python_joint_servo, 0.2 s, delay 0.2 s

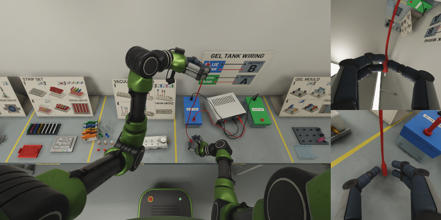R joints 17 -9 78 48 -83 -6, 463 -177 883, 68 36 -64, 64 -72 27, 25, tips 0 -22 145, 12 21 146, -12 21 146. L joints -23 27 126 25 -88 -100, 503 -149 1464, -5 -96 -27, 96 3 -27, 4, tips 0 11 128, 12 -10 130, -12 -11 130. Torso joints 836. Base. Head 0 57. Camera 103 -1 1828, 54 0 -84, 0 -100 0
right.servo_j([0.305, -0.149, 1.361, 0.832, -1.445, -0.097])
right.gripper.move(0.025)
right.move_thumb(0.000, -0.022, 0.145)
right.move_index(0.012, 0.021, 0.146)
right.move_middle(-0.012, 0.021, 0.146)
left.servo_j([-0.407, 0.465, 2.191, 0.442, -1.530, -1.754])
left.gripper.move(0.004)
left.move_thumb(0.000, 0.011, 0.128)
left.move_index(0.012, -0.010, 0.130)
left.move_middle(-0.012, -0.011, 0.130)
torso.move(0.836)
base.move(0.000, 0.000, 0.000)
head.move(0.000, 1.001)

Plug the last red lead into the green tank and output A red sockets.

right.servo_j([0.292, -0.159, 1.375, 0.822, -1.434, -0.104])
right.gripper.move(0.017)
right.move_thumb(0.000, -0.017, 0.145)
right.move_index(0.012, 0.016, 0.146)
right.move_middle(-0.012, 0.017, 0.146)
left.gripper.move(0.000)
left.move_thumb(0.000, 0.001, 0.122)
left.move_index(0.012, -0.001, 0.125)
left.move_middle(-0.012, -0.003, 0.125)
head.move(0.001, 1.001)
